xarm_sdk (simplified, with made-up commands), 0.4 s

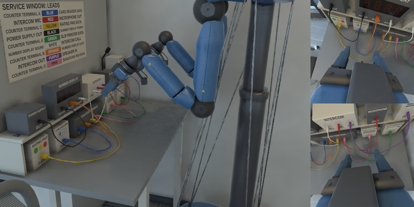R 472 -220 285, 65 0 -76, 0 -100 0, 70. L 472 220 287, 64 0 -76, 0 -100 0, 70. Base. Camera -14 1393 655, 22 -92 -32, -97 -24 1
right.set_servo_cartesian([471.7, -219.7, 285.2, 179.8, -40.2, 0.3])
right.set_gripper_position(631)
left.set_servo_cartesian([471.8, 219.8, 286.8, -179.8, -40.1, -0.2])
left.set_gripper_position(634)
base.move(0.0, 0.0, 0.0)

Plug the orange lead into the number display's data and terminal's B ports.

finish()
